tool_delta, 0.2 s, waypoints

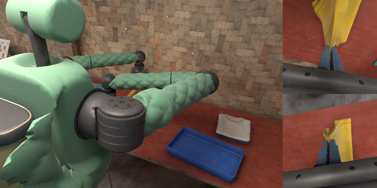R -173 705 1019, 1 100 -1, -92 1 38, 4. L -13 705 1419, 0 100 0, -93 0 38, 4. Base. Camera 1644, 0 49 87, 100 0 0

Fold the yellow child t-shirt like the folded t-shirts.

R500517486500500500502 L500518486500500500496 B500500500
